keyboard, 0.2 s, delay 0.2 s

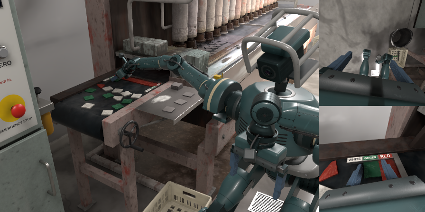R -272 611 1643, -62 57 53, 54 -18 82, 54. L 230 503 574, 0 100 0, -68 0 73, 110. Base. Camera 1433, -1 44 90, 100 2 0

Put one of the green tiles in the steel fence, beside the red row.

R> a15 r8 s22 k1 q1 z2
